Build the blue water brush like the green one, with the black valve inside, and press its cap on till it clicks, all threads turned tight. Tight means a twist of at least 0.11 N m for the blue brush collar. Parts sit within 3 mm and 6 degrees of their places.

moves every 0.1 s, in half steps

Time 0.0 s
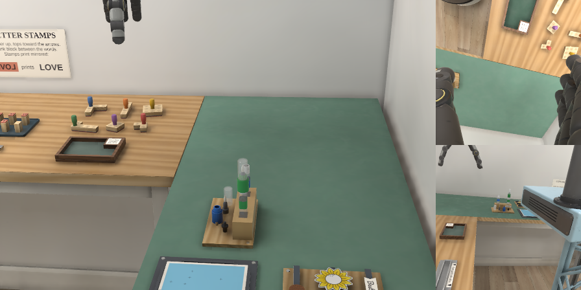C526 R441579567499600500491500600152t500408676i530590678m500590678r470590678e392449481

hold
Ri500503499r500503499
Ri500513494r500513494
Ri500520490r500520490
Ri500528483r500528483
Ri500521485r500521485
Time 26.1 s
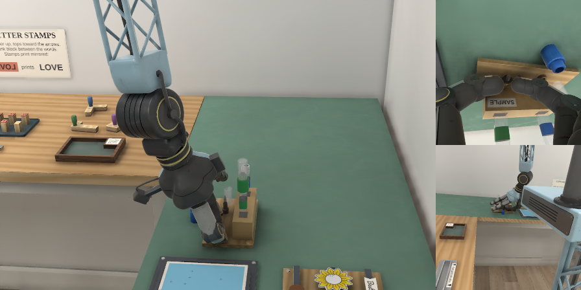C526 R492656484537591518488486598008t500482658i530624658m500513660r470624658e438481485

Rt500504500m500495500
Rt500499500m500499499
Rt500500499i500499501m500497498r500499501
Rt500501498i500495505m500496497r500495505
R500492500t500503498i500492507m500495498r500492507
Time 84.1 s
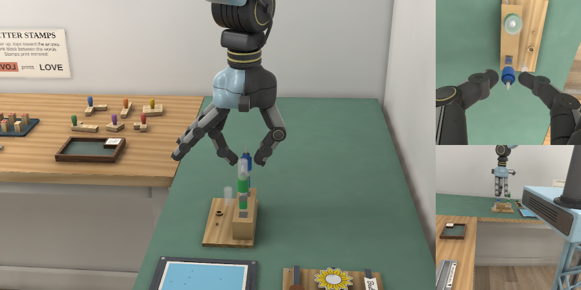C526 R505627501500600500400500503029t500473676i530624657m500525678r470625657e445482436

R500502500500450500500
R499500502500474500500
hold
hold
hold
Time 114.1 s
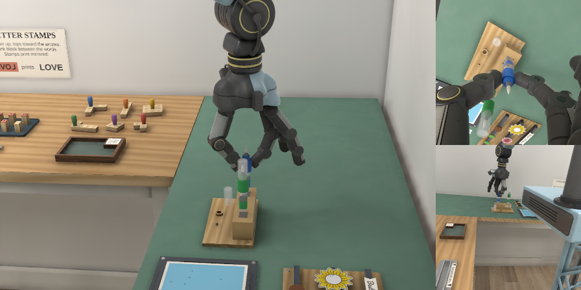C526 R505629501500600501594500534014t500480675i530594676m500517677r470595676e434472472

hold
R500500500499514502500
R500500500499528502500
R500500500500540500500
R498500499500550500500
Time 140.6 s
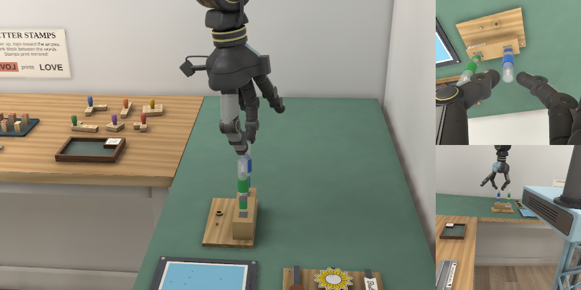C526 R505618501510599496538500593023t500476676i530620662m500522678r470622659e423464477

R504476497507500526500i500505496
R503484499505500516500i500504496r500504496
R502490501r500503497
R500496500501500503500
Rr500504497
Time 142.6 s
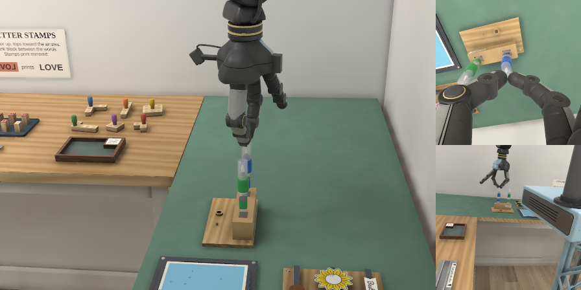C526 R505616502500600500537499593000t500486675i530623658m500509676r470625657e428466470

R499522497m500506503
R497528496t500498501i500501499m500507504
R499532497m500509505
R497534496t500498500m500510506
R497536496t500502499i500499501m500506504r500499501
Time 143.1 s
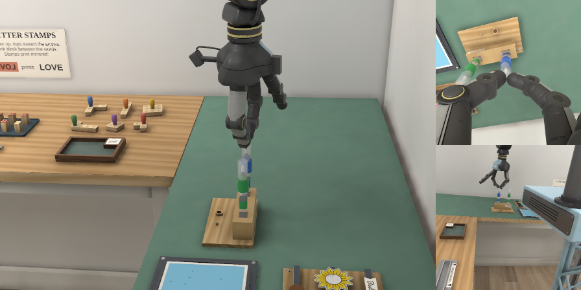C526 R506617502501600501537499593000t500484675i530625657m500508673r470625657e428466470

Rt500505498i500496504m500500502r500495504
R497528496t500510497i500493506m500494499r500493506
R497520496t500515494i500492507m500485495r500493506
R497512496t500520491i500491507m500477490r500492506
R499504497i500493505m500480491r500492506
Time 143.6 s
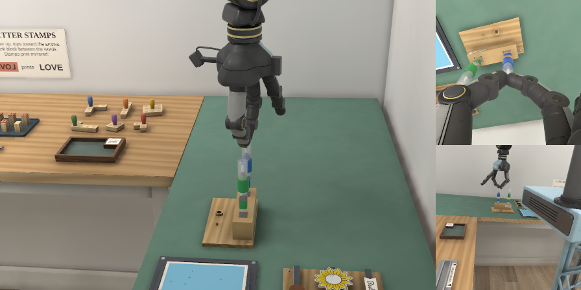C526 R505617501500600500537500593000t500488674i530614666m500505673r470615665e428466470

Rt500515493i500494504m500484493r500492506
R500504500t500512495i500494504m500487495r500492505
Rt500510496i500494504m500490497r500492505
Rt500508497i500494504m500493498r500493504
Rt500508497i500496502m500494498r500494503
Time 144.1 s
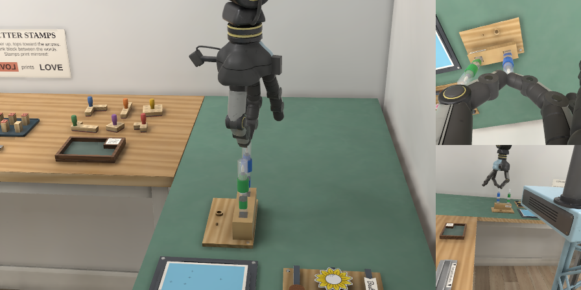C526 R505616501500600500537500593000t500487675i530605672m500505673r470604672e428466470

Rt500503498i500503498m500499500r500502499
Rt500495500i500514490m500509503r500514491
Rt500489501i500518487m500516505r500522485
Rt500490501i500516487m500517505r500517487
Ri500509492m500519506
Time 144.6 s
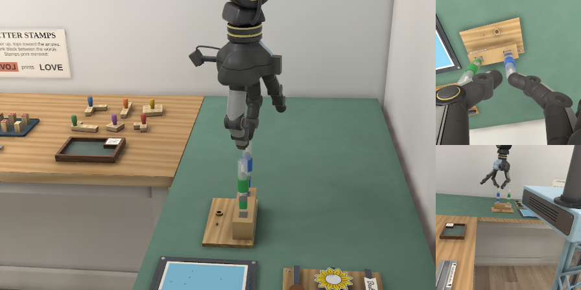C526 R505616501500600500537500593009t500478676i530622659m500510674r470622659e428466470

Rm500519506
Rm500520506
Rm500521506r500501499
R499516502m500521506
R501524503m500521506
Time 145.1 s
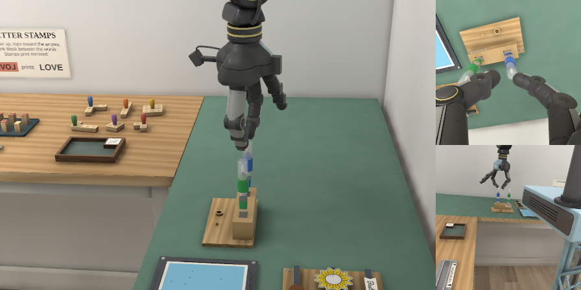C526 R505616501500600501537499593017t500476676i530624657m500516674r470625657e428466470

R499528502m500522507
R499530502m500524508
Rm500526510
Rm500528510
Rm500529511
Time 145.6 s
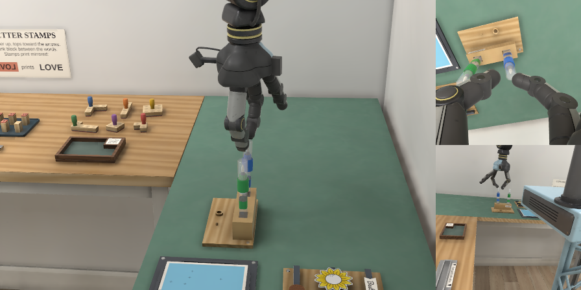C526 R506617501501600502537498593016t500476676i530624657m500515673r470625657e428466470

Rm500531511
Rt500501500m500521509
R497530501t500505500m500507506
Rm500504505
Rt500505500m500505505
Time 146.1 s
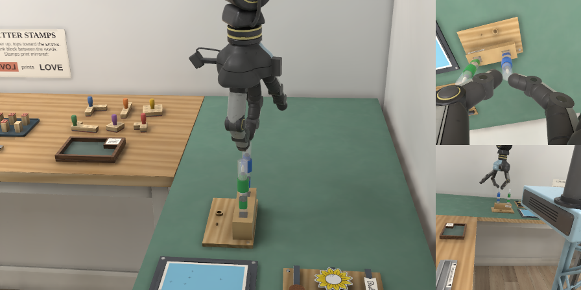C526 R506617502501600502537498593006t500479676i530624657m500508671r470625657e428467469

Rt500505500m500508507
Rt500500499m500509508
hold
Rt500500499m500508507
hold
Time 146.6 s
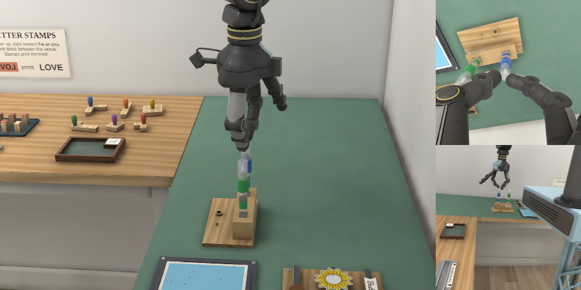C526 R505617502501600501537499593005t500478676i530624657m500506670r470625657e428467470

Rt500501500
hold
hold
Rt500501500m500509508
hold
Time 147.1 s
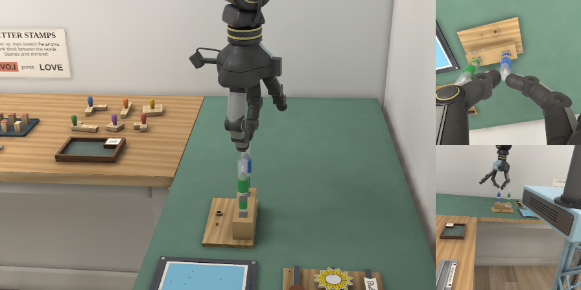C526 R505617502501600501537499593005t500477676i530624657m500506670r470625657e428467470

hold
Rm500509508
Rm500508507
hold
hold
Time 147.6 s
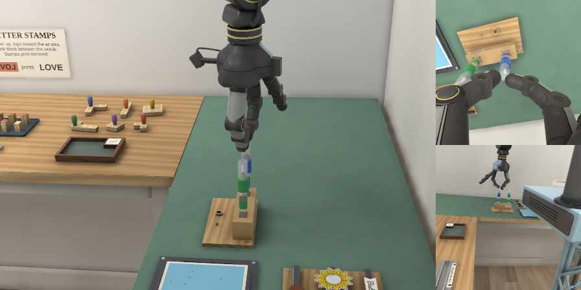C526 R505617502501600501537499593005t500477676i530624657m500505671r470625657e428467470

hold
hold
hold
hold
Rt500503499m500511507
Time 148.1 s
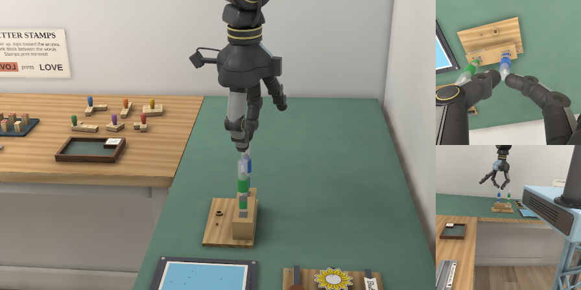C526 R505617502501600501537499593005t500477676i530624657m500505671r470625657e428467470

Rt500506498i500496504m500508505r500495504
Ri500494505r500493506
Ri500493506m500507506r500493506
R497520496t500504499i500492506r500492506
R499516497i500492506r500492506
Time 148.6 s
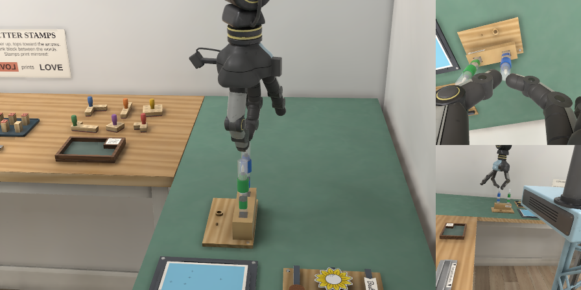C526 R505617502501600501537499593005t500478676i530616664m500506671r470615664e428467470

R499516497i500492506r500492506
Ri500492505r500492505
hold
Ri500495503
hold
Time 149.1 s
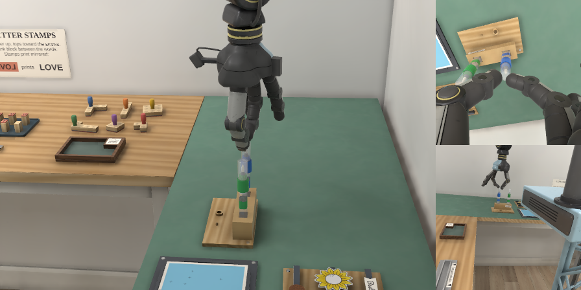C526 R505617502500600501537499593005t500479676i530606670m500506671r470606670e428467470

hold
R497520496t500503499i500501499m500507505r500501499
R497524496t500501499i500509494m500511506r500508495
Rt500498500i500516489m500514507r500514491
R500522496t500497500i500517487m500515507r500514490
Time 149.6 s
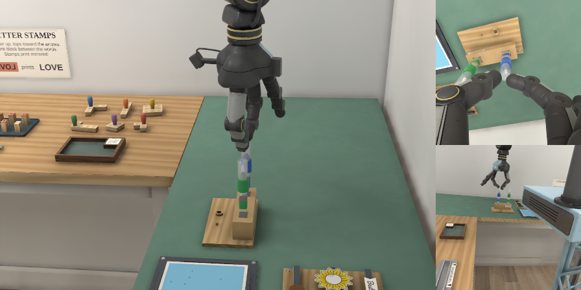C526 R505617502501600501537499593006t500477676i530617663m500507670r470617664e428467470

R498510495496500503500m500518509r500511491
R496500494m500521510
R498500495m500522510
R499504497499500502500m500521508
R500508500m500520507r500505496
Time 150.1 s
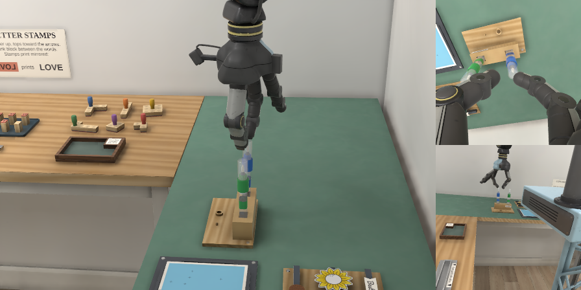C526 R505616501499600500537500593019t500476676i530624657m500518676r470621660e428466470

Rm500519506
Rm500520506r500503497
Rm500520506
R501510503m500521506
R499504502
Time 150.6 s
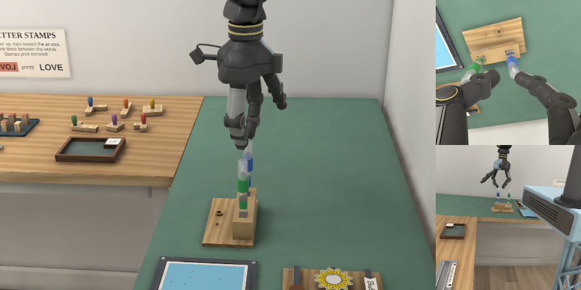C526 R505615500499600500537501593023t500476676i530624657m500521678r470625657e428466470

R499498502m500521505
R499492502m500501500
R500486500m500488496
Rm500485496
hold
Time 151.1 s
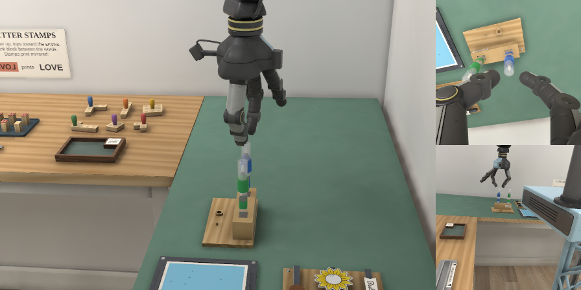C526 R505614501499600499537501593026t500476676i530624657m500525679r470625657e427465470

R500500500
hold
Rt500498500m500501499
R501506503
R501514503501500498500m500501500
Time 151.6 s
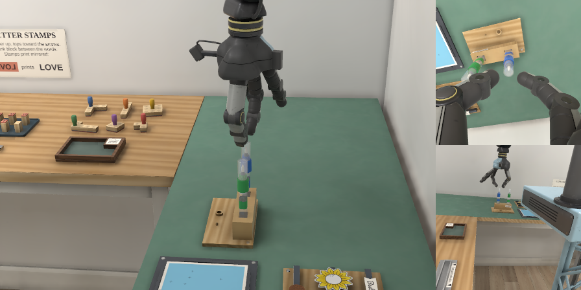C526 R505614501499600499537501593026t500474676i530624657m500524678r470625657e427465470

R501522503
R500526500
R498524499
R500518500
R500508500
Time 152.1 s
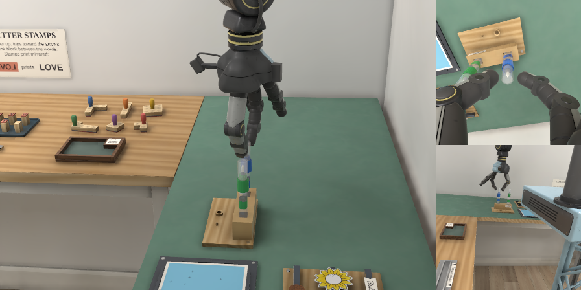C526 R505620501500600500537500593027t500474676i530624657m500524678r470625657e430468471

hold
hold
Rt500502500m500498500
Rt500505500m500495500
Rm500495500
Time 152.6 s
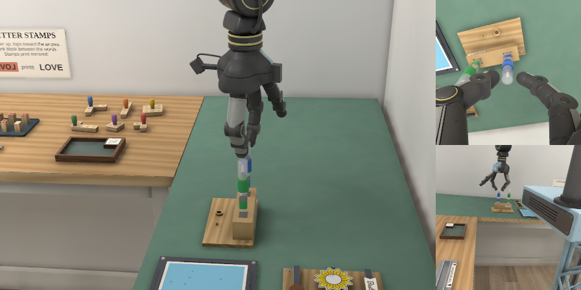C526 R505620501500600500537500593022t500476676i530624657m500521678r470625657e430468471

Rt500505500m500495500
Rt500505500m500495500
Rt500505500m500495500
Rt500501500m500498499
Rt500503498i500498502m500493497r500496504
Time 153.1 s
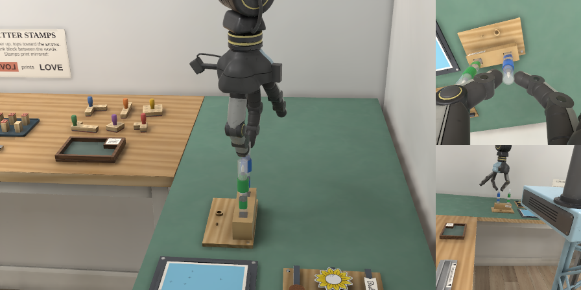C526 R505620501500600500537500593015t500480676i530624657m500518679r470625657e430468471

Ri500496504r500493506
R500498500t500505498i500494505r500493506
R500494500i500492506m500493498r500493506
Ri500492506r500493506
Ri500493505
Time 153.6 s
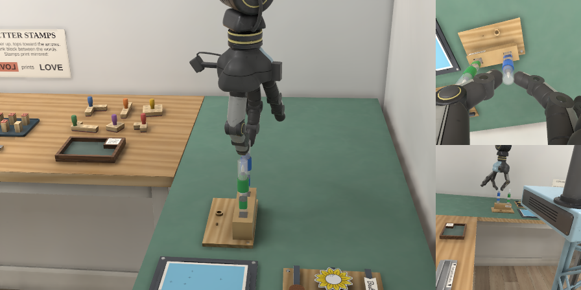C526 R505619501500600500537500593014t500480676i530615664m500517678r470614666e429468471

Ri500494504r500498501
Ri500494504
R498498499i500495504r500499500
Ri500496503r500496503
Ri500496503r500494504
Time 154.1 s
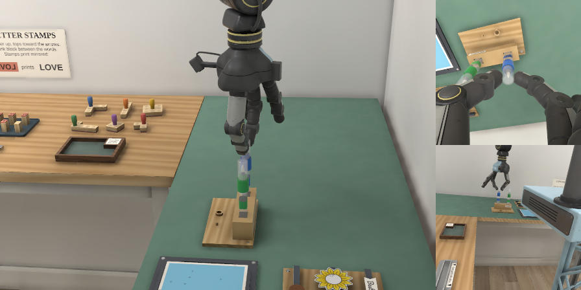C526 R505619501500600500537500593014t500480676i530607670m500517678r470611668e429467471

R500500500
R500502500t500502500i500499500m500497499r500499500
R500506500t500500499i500502499m500499500r500504497
R500506500t500499500m500501500
Ri500502499r500503498
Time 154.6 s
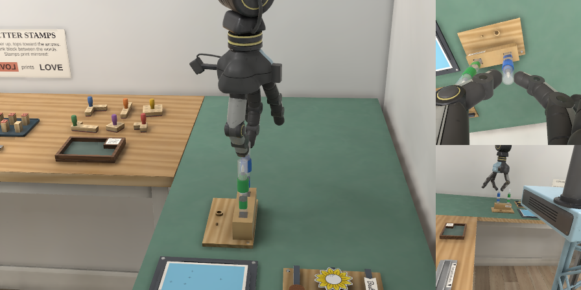C526 R505620501500600500537500593016t500479676i530608670m500518678r470611668e430468471

R500492500t500499500m500501500
R500474500t500498500m500501500
R493454501t500495500i500501499m500506500r500501499
R481436502t500494500i500509494m500507500r500507495
R462434506i500513491r500510493
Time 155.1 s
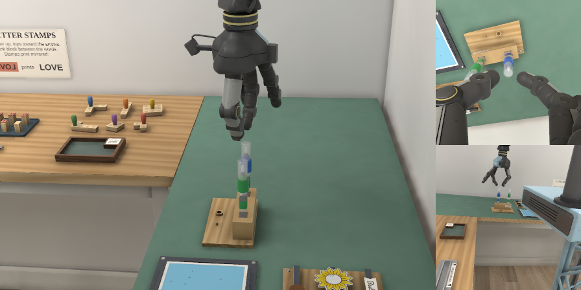C526 R503609502500600500537500593027t500474676i530613666m500524678r470615665e424463469

R440442513i500512491r500510493
R427454518i500508493r500506495
R428462516r500503497
R438468512i500503497r500503497
R456476507i500503497r500505496
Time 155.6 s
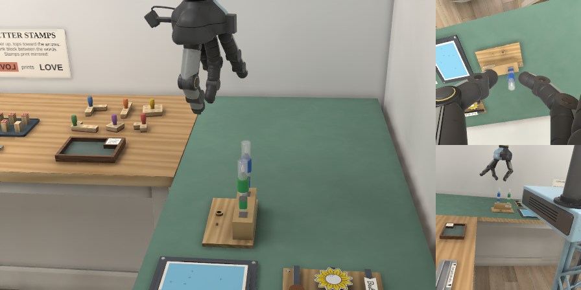C526 R485598506500600500537500593030t500472676i530619662m500526679r470621660e408453468

R475486506i500503497
R489496504i500503497r500503497
R497500501i500503497
hold
Ri500505496
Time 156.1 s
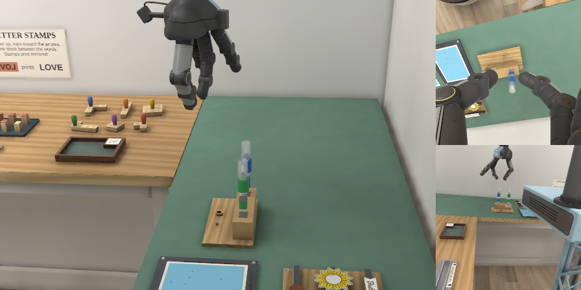C526 R483597506500600500537500593030t500472676i530615665m500526679r470625657e405451468

Ri500506495
hold
Ri500505496
Ri500505496
Ri500505496
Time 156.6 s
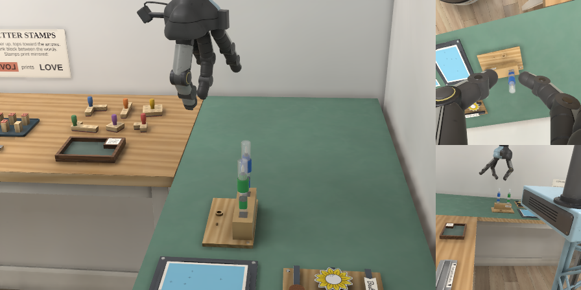C526 R483597506500600500537500593030t500472676i530622659m500526679r470625657e405451468

Ri500503497
hold
hold
hold
hold
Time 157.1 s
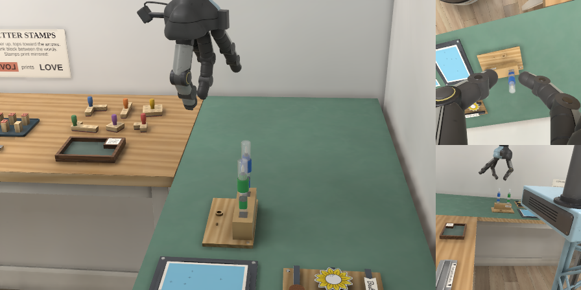C526 R483597506500600500537500593030t500472676i530624657m500526679r470625657e405451468

hold
hold
hold
hold
hold
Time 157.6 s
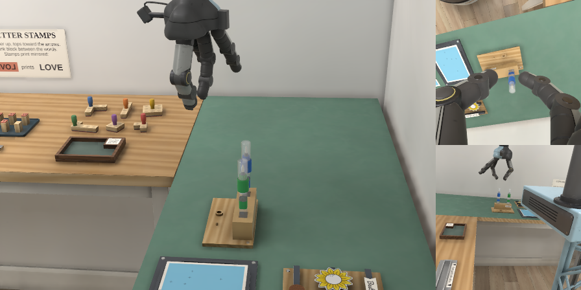C526 R483597506500600500537500593030t500472676i530624657m500526679r470625657e405451468

done
